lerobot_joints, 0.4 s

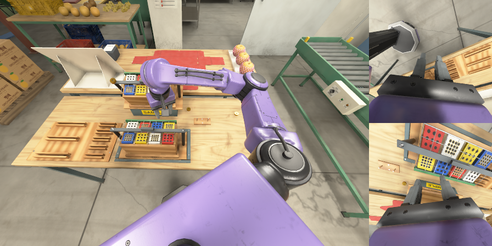R joints 82 44 109 117 -49 -129 121, 449 -129 238, 11 0 -99, 7 100 1, 47. L joints 131 99 82 131 2 -163 41, 310 384 322, 0 0 -100, 94 35 0, 26. Torso joints 772. Base. Head -31 57. Camera 111 -36 667, 47 -28 -83, -51 -86 0
{"right_j1.pos": 82.2, "right_j2.pos": 44.0, "right_j3.pos": 109.3, "right_j4.pos": 116.7, "right_j5.pos": -48.7, "right_j6.pos": -128.9, "right_j7.pos": 120.7, "right_grip.pos": 50, "left_j1.pos": 130.7, "left_j2.pos": 99.0, "left_j3.pos": 82.2, "left_j4.pos": 131.1, "left_j5.pos": 2.0, "left_j6.pos": -163.5, "left_j7.pos": 41.2, "left_grip.pos": 28, "t1.pos": 772.1, "forward.pos": 0.0, "left.pos": 0.0, "turn_left.pos": 0.0, "pan.pos": -30.7, "tilt.pos": 56.5}

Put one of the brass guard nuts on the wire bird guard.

{"right_j1.pos": 70.3, "right_j2.pos": 59.9, "right_j3.pos": 122.6, "right_j4.pos": 123.4, "right_j5.pos": -52.8, "right_j6.pos": -124.9, "right_j7.pos": 85.8, "right_grip.pos": 50, "left_j1.pos": 130.5, "left_j2.pos": 99.0, "left_j3.pos": 82.4, "left_j4.pos": 131.1, "left_j5.pos": 2.2, "left_j6.pos": -163.7, "left_j7.pos": 41.4, "left_grip.pos": 28, "t1.pos": 771.4, "forward.pos": 0.0, "left.pos": 0.0, "turn_left.pos": 0.0, "pan.pos": -30.7, "tilt.pos": 56.5}
